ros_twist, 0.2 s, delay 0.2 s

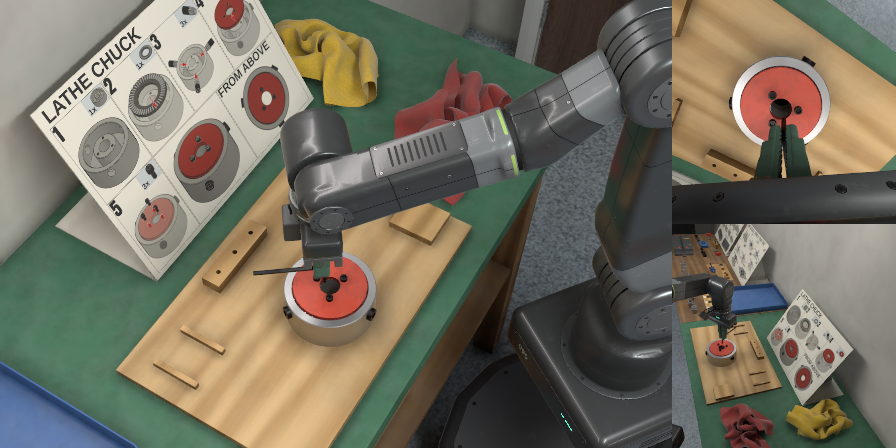R 465 -165 124, 0 0 -100, 31 95 0, 4. Camera 715 489 1147, -23 -55 -80, -92 39 -1

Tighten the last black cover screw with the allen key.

twist: {linear: {x: 0.002, y: -0.015, z: 0.002}, angular: {x: -0.01, y: -0.04, z: 1.83}}
gripper: {position: 0.000}
